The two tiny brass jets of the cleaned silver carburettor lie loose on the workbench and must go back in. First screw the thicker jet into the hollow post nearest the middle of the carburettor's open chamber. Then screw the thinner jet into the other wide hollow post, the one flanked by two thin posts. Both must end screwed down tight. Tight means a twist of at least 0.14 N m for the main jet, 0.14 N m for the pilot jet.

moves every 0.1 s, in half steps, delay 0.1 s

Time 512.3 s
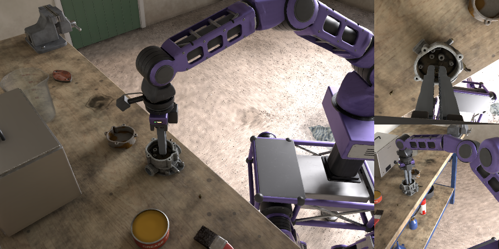C543 R485650386500600500521500598007e561574429

R501506496500608500500
R503506495498608500500
R503506495499608502500
R503504495500608502500
R503504493500608500500
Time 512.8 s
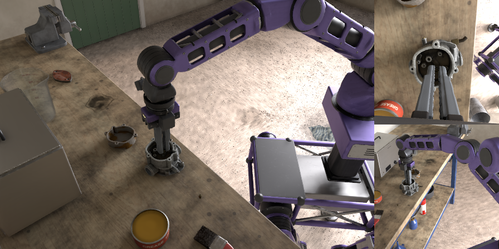C543 R485650386500600500594500535007e563572425

R501504496498610500500
R501504496499610502500
R501504496500608502500e511496475
R501504496500608500500
R501504496498608500500
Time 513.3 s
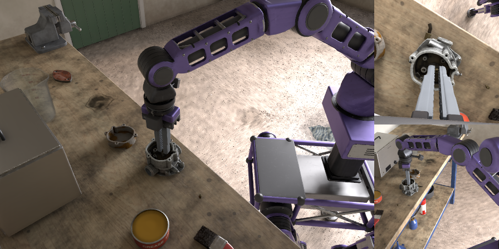C543 R485650386500600500573500431007e565572420

R501504496499610502500
R499504496500610502500
R499504496500608500500
R500504498499608502500
R500504498499608502500
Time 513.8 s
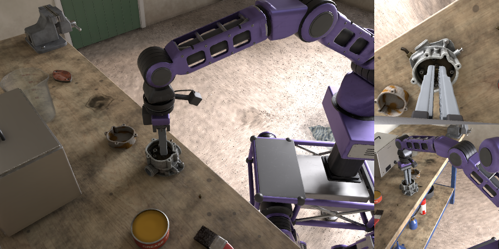C543 R485650386500600500490500401007e567572415

R501504498500608502500
R501504498500608500500
R501504498500608500500
R501504498500608500500
R501504498500608502500
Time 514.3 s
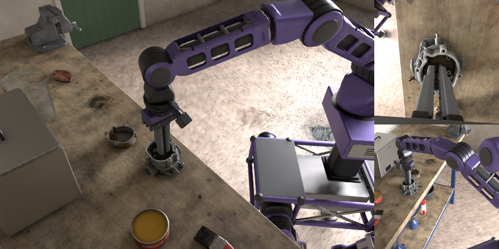C543 R485650386500600500410500456007e568573411

R502504500500608502500
R502504500498610500500
R502504500500608500500
R504504499500608500500
R503502497500608500500
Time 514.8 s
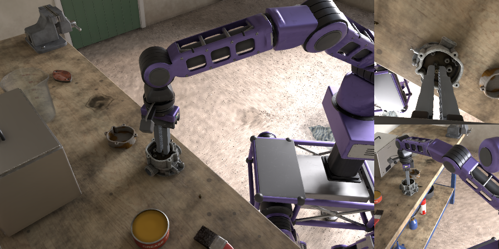C543 R485650386500600500415500553007e569574406

R503502497500608500500
R501500498500600500500
R501500498500562502500
R500500500500522500500
R500500500500504500500
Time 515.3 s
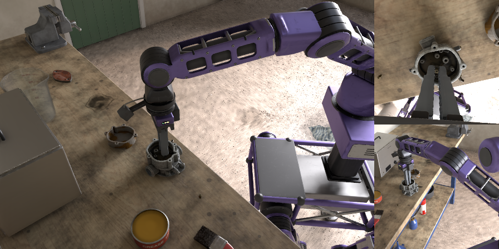C543 R485650386500600500468500595007e570575404

hold
hold
R500500500500500500510
R500500500500500500506
hold
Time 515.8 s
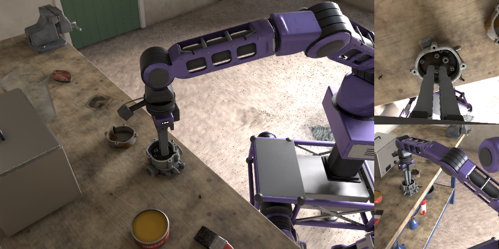C543 R485650386500600500468500595013e570575404

hold
R500500500500496500500
R502500500500476500500
R502500500500452500500
R500500502500424500500e499496502
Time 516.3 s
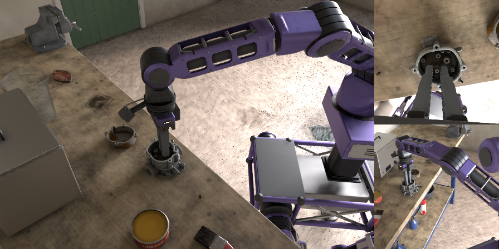C543 R485650386500600500452500588013e570574404

R500500500501402498500
R500500500501394498500
R499500502500392498500
R500500502500392498500
R500500500500392500500
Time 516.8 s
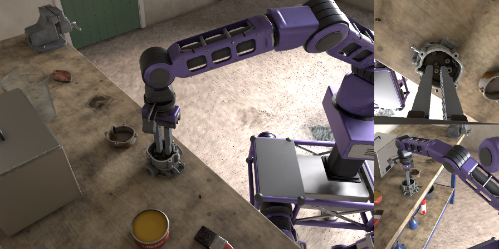C543 R485650386500600500400500501013e569573408

R500498498500392500500
R500500500500392498500
R500500500501392498500
R500500502501392498500
R500500500500392498500
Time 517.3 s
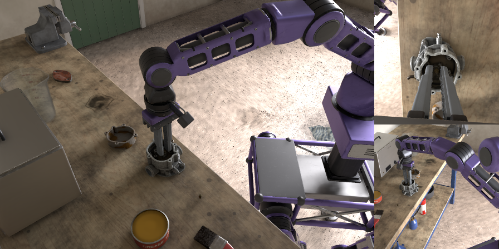C543 R486650386500600500438500421013e568572412

R499500502500392498500
R500498500500392500500
R500500500500392500500
R500500500501392498500
R500502500501390498500
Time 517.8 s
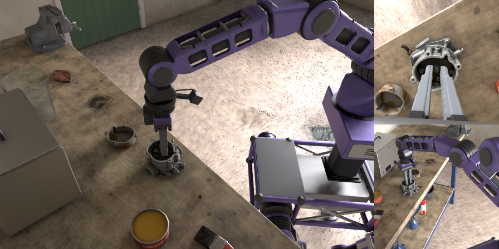C543 R485650386500600500534500406013e566571417

R500500500500390498500
R500498500500392498500
R498500500500392500500
R500502500500392500500
R500500502502392500500
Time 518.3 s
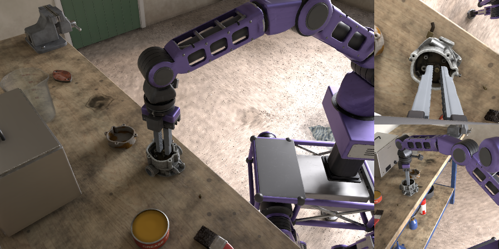C543 R485650386500600500598500479013e564571422

R500500500501392498500
R500500500500392498500
R500500502500392498500
R500500500500390500500
R500500500502392500500
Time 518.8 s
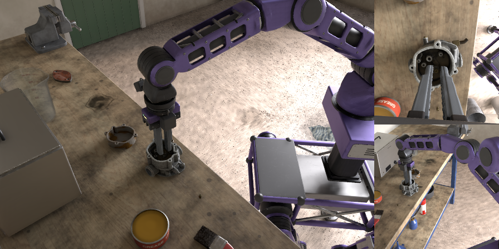C543 R486650386500600500569500572013e562572426

R500500500501392498500
R500502500500392498500
R498502500500392498500
R500498500500400500500
R500500500500438500500
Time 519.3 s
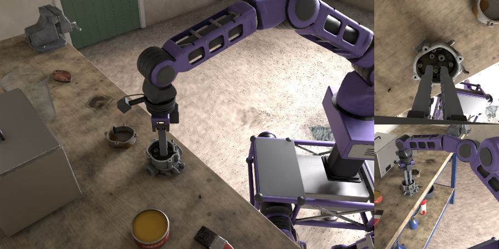C543 R486650385500600500478500598013e560574430

R500500502500478500500
hold
hold
R500502500
R500504500
hold
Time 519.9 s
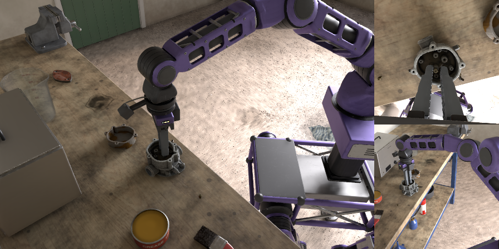C543 R486650385500600500468500595013e560574431

hold
R500500500500500500487
hold
hold
hold
R500500500500502500500
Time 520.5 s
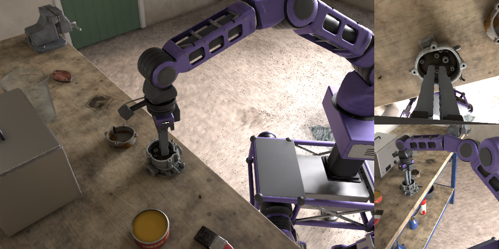C543 R486650385500600500468500595007e560574431

R500502500500522500500
R500502500500548500500
R500504498500574500500
R501504498500594502500
R501504498500604502500
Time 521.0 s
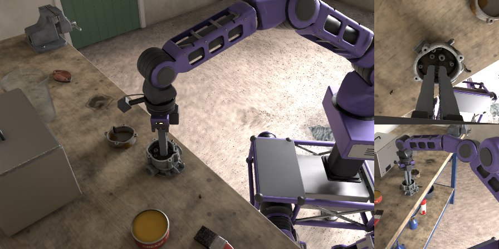C543 R486651385500600500520500598007e561573429

R501506498500606500500
R501506498500604500500
R501506498500604502500
R501506496499606502500
R501504496498606500500
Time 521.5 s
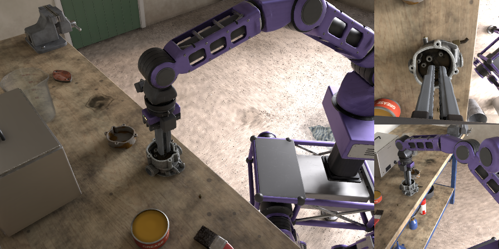C543 R486651386500600500593500538007e563572424

R501504496500604500500
R501504496500606500500
R501504496499606502500
R501504496499606502500
R501504496500604502500
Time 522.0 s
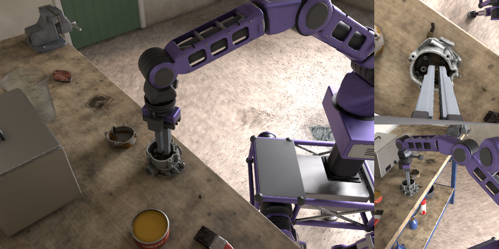C543 R486651386500600500583500444007e565571420

R501504496500604500500
R501504496498606500500
R501504496499606502500
R501504496500606502500
R501504496500606500500
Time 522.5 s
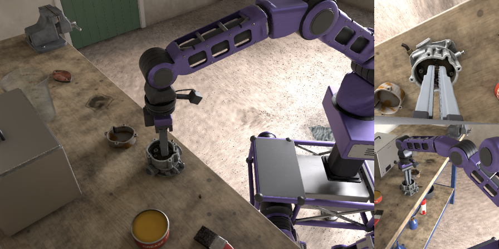C543 R486651386500600500489500401007e567571416

R501506496498604500500
R501506496499606502500
R501508496500606502500
R501510496500604500500
R501510496498604500500
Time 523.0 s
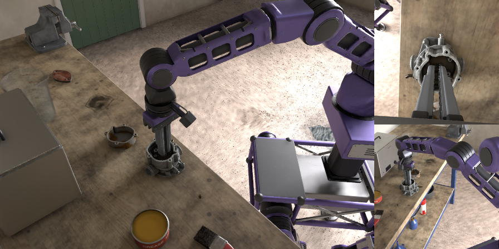C543 R485651386500600500416500445007e568572411

R501512496498606500500e509508475
R501512496500606500500
R501514496500606500500
R503514495500606500500
R503516495500600500500
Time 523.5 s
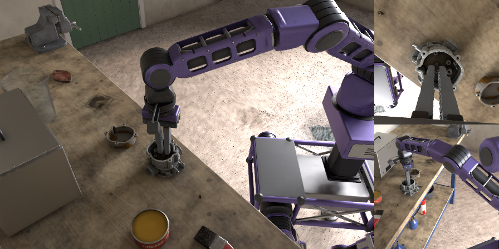C543 R485651386500600500408500539007e570574406

R503516495500576500500
R503516495500552500500
R503516495500540498500
R503516495500538498500
R503516495500538498500
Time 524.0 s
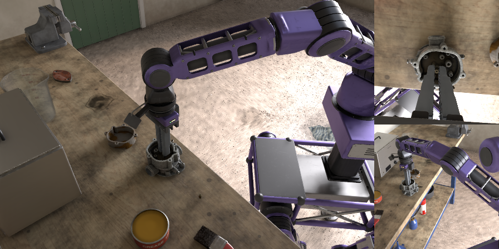C543 R485651386499600500441499580007e570575404

R503516495500536500500
R503516495500536500500
R503516495500538498500
R503516495500536498500
R505518495500534498500e508526463
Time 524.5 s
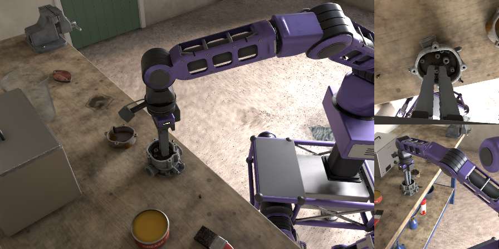C543 R485651386499600501471499596007e571575402

R505516495500524498500e511532458
Re505520476
hold
hold
R501512496500490498500
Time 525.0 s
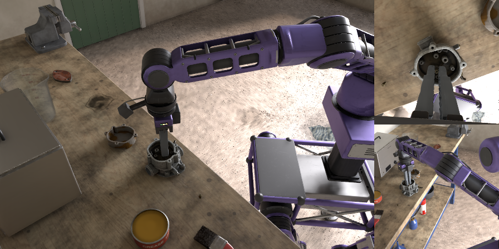C543 R485651386499600500481499598007e572579397

R501506496500482498500
R501502496500486498500
R501500496500494500510
R501500498500496500506
R502496500
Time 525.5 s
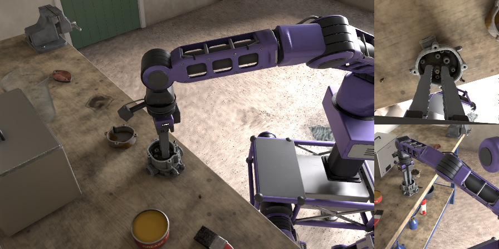C543 R485651385500600500472500596014e572579398

R502482500500496500500
R501466498500486500505
R506466492500458500500
R509478488500428498500
R513484485500410498500
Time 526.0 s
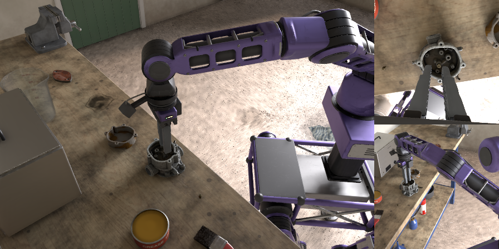C543 R487644383500600500438500578018e573575399

R513488485500404498500
R514488482500402498500
R514490482500400498500e511486502
R514492482500400500500e513484501
R516494480500400500500e511484504
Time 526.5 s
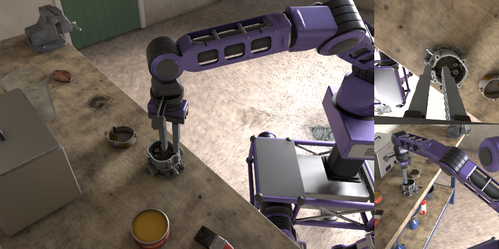C543 R491641379500600500400500507018e576571400

R518496479500400498500e509486504
R518498479500400498500
R519500477500400498500
R519502477501400498500
R521504477502400500500
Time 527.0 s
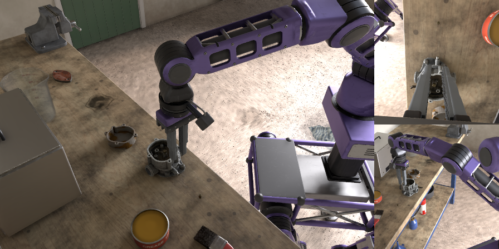C543 R496641373500600500436500423018e578567401

R521504475500400500500
R519502477500400498500
R519502477500402498500
R519502475500402498500
R521502477500400500500
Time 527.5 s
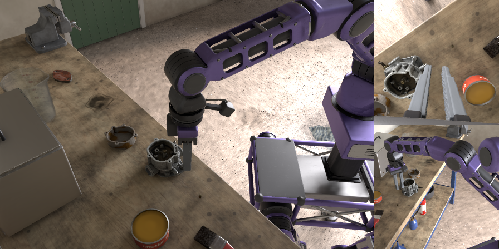C543 R502642366500600500532500405018e580564404

R519508477502400500500
R519508477501400498500
R517518477501400498500
R514526482500400498500
R513538485500402500500e496504501
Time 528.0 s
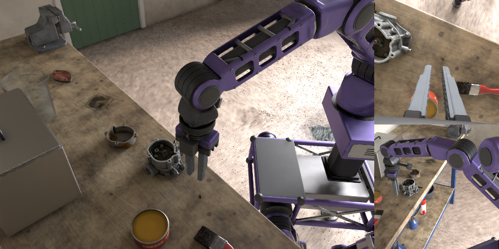C543 R506646360500600500592500461018e579563406

R509544488500412500500
R509538488500432498500
R505526495500454500500
R501514498500476500500
hold
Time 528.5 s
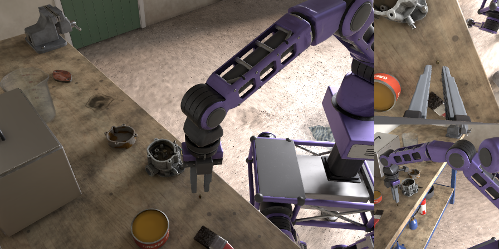C543 R508654358500600500599500515018e577564406

R500500500
hold
R500502500
R500512502
R501524504500502500500
R501526504
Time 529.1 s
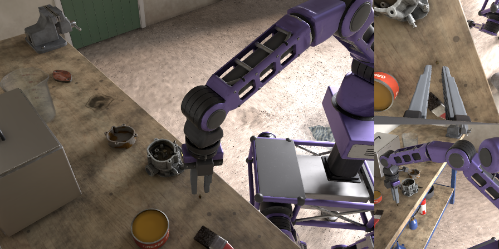C543 R508656358500600500599500515018e577565406

R500524502
R500520500
R500518500
R500512500
R500504500
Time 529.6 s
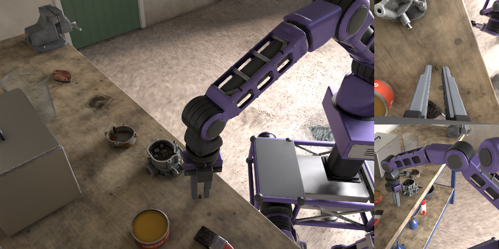C543 R509661359500600500599500514018e576566405

hold
hold
hold
R500502502500494500500
R501502504500488500500
hold
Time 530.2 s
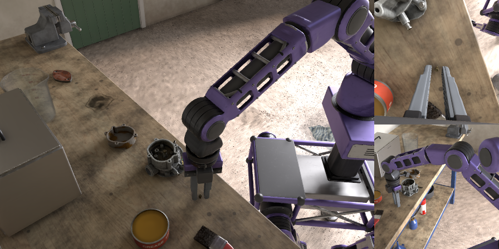C543 R509662359500600500598500517018e576566406

hold
hold
R498500500500498500482
hold
R500500500500500500500
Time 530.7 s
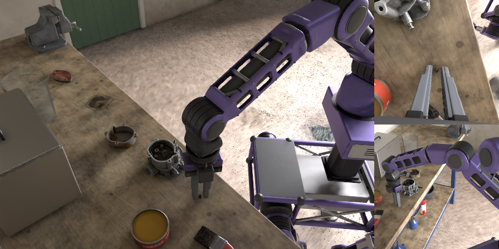C543 R508662359500600500598500520006e576566406

hold
R500488500500492500500
R500468500500476500500
R500444502500456500500
R499422502500438500500
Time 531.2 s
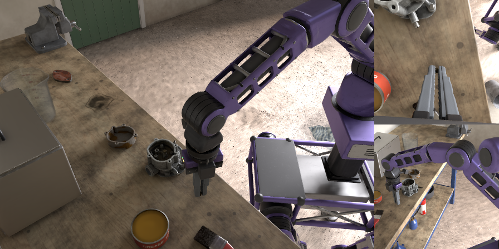C543 R509655359500600500593500537005e577564408

R483424516501426498500
R462446540501420498500
R444474558501420498500
R437490566500422500500
R433500565500424500500
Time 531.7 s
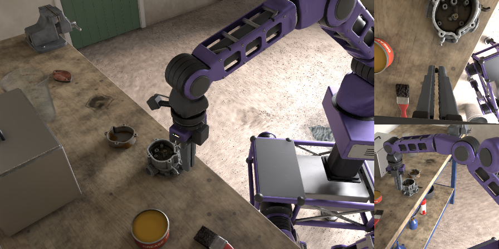C543 R498643370500600500545500589005e571565417

R432500567500426500500
R433502567501428498500
R439502564501430498500
R452508548500440500500
R474516529500456500500
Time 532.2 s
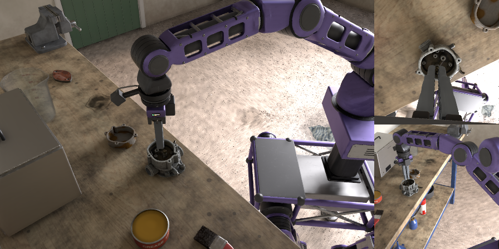C543 R481644387501600500482500598005e560577424

R490518511500472500500
hold
R500502500
hold
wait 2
R501510496
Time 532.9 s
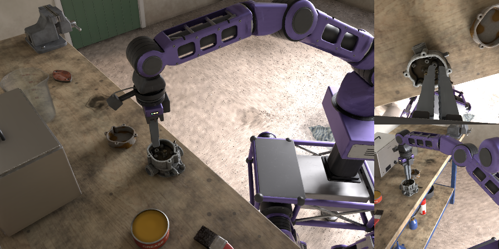C543 R480646388500600500470500595005e559578425

R503520493
R503518493
R501510496
R500506498
R500506500
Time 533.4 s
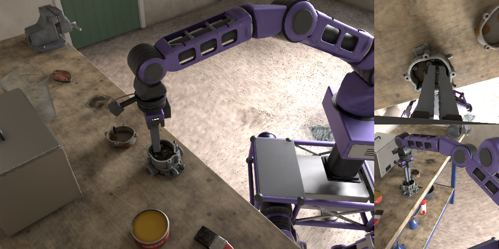C543 R480649387500600500470500596005e559579425

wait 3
R500506502
hold
R501506504
hold
hold
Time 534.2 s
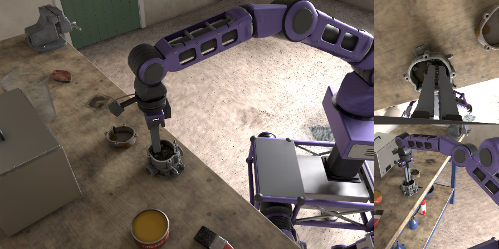C543 R480649387500600500470500596005e559578425

R501506504
hold
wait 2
R499504502
R498504500
hold
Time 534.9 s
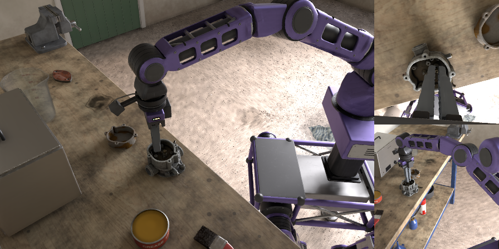C543 R480649388500600500470500596005e559578425

hold
R498504499
hold
hold
hold
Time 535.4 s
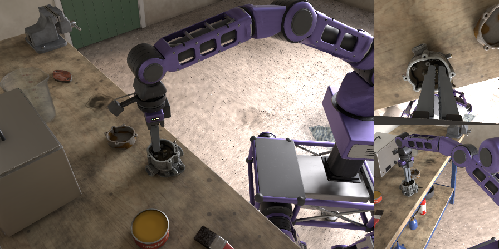C543 R480649387500600500470500596005e559579425

hold
R500502498
hold
hold
R501502498
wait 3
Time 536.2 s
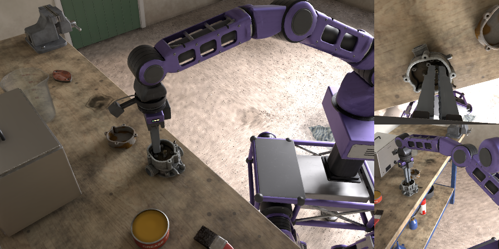C543 R480650387500600500470500596005e559579425

R500498500500522500500
R500500498500548502500
R500502498500576502500
R502502500500598502500
R502504500498606500500
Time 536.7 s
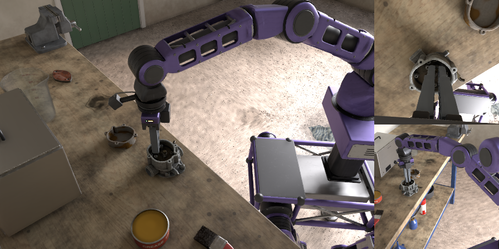C543 R480650387500600500523500597005e560578423

R502504500500608500500
R502504500500608500500e505500478
R502504500500608500500
R501504498500608500500
R500504498500608500500
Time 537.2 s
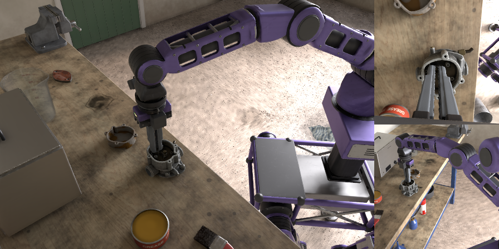C543 R480650387500600500594500533005e561577419

R500504498500610502500
R500504500500608502500
R500504498499608502500
R500504500498608500500
R500504498500608500500
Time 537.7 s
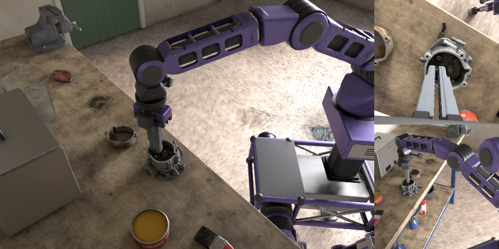C543 R480650387500600500578500437005e563577416

R500504500500608500500
R500504498500608502500
R500504500500610502500
R500504500500608502500
R500504500499608502500
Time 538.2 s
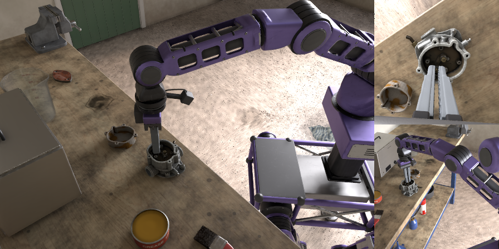C543 R480650387500600500478500402005e564578412

R500504500499610502500
R500504500500608500500
R500504500500608500500
R500504500500608500500e504510481
R500504500500608502500
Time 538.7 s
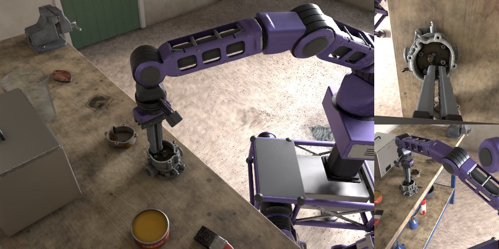C543 R480650387500600500409500457005e565579409

R500506500500610502500
R500506500500610500500
R500506500500608500500
R500504500500608500500
R502504500500608502500
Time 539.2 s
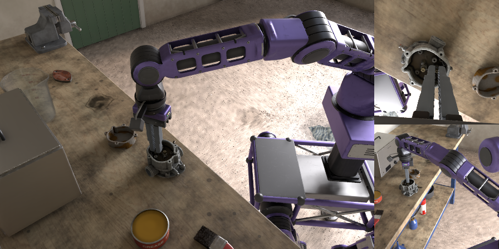C543 R480650387500600500422500563005e566581406

R502502500500608502500
R502502500500600500500
R500502500500564500500
R500502500500524500500
hold
